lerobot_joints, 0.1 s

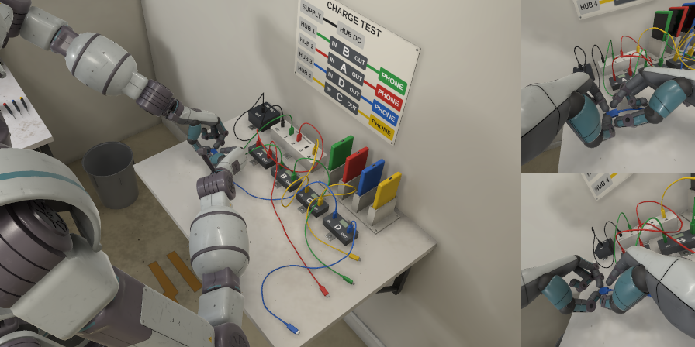R joints 37 18 -59 98 9 -33 99, 599 231 848, 3 88 -48, 99 -8 -9, 14, tips 22 34 153, 23 82 155, 8 54 92. L joints 85 66 -111 112 25 -29 92, 601 261 841, 0 -34 -94, -100 0 0, 2, tips 24 -42 133, 27 -72 135, 9 -55 78. Torso joints 543. Base. Camera 73 -696 1882, 41 55 -73, 80 -60 0
{"right_j1.pos": 36.8, "right_j2.pos": 18.5, "right_j3.pos": -59.3, "right_j4.pos": 98.3, "right_j5.pos": 9.2, "right_j6.pos": -33.0, "right_j7.pos": 99.2, "right_grip.pos": 12, "right_thumb_x.pos": 21.7, "right_thumb_y.pos": 33.8, "right_thumb_z.pos": 153.2, "right_index_x.pos": 23.0, "right_index_y.pos": 81.8, "right_index_z.pos": 154.8, "right_middle_x.pos": 8.4, "right_middle_y.pos": 54.5, "right_middle_z.pos": 92.2, "left_j1.pos": 85.3, "left_j2.pos": 66.4, "left_j3.pos": -110.6, "left_j4.pos": 112.2, "left_j5.pos": 24.8, "left_j6.pos": -28.9, "left_j7.pos": 92.2, "left_grip.pos": 1, "left_thumb_x.pos": 24.1, "left_thumb_y.pos": -41.9, "left_thumb_z.pos": 133.0, "left_index_x.pos": 26.8, "left_index_y.pos": -72.3, "left_index_z.pos": 135.5, "left_middle_x.pos": 8.6, "left_middle_y.pos": -55.4, "left_middle_z.pos": 78.2, "t1.pos": 542.7, "forward.pos": 0.0, "left.pos": 0.0, "turn_left.pos": 0.0}

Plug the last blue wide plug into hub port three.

{"right_j1.pos": 36.1, "right_j2.pos": 18.0, "right_j3.pos": -58.8, "right_j4.pos": 98.7, "right_j5.pos": 8.2, "right_j6.pos": -33.6, "right_j7.pos": 99.5, "right_grip.pos": 6, "right_thumb_x.pos": 21.7, "right_thumb_y.pos": 38.8, "right_thumb_z.pos": 153.2, "right_index_x.pos": 24.0, "right_index_y.pos": 76.9, "right_index_z.pos": 154.8, "right_middle_x.pos": 8.4, "right_middle_y.pos": 54.5, "right_middle_z.pos": 93.2, "left_j1.pos": 85.3, "left_j2.pos": 66.4, "left_j3.pos": -110.5, "left_j4.pos": 112.2, "left_j5.pos": 24.8, "left_j6.pos": -28.9, "left_j7.pos": 92.3, "left_grip.pos": 0, "left_thumb_x.pos": 25.2, "left_thumb_y.pos": -49.8, "left_thumb_z.pos": 129.6, "left_index_x.pos": 27.9, "left_index_y.pos": -64.7, "left_index_z.pos": 131.7, "left_middle_x.pos": 8.6, "left_middle_y.pos": -55.5, "left_middle_z.pos": 78.1, "t1.pos": 542.7, "forward.pos": 0.1, "left.pos": 0.1, "turn_left.pos": 0.0}
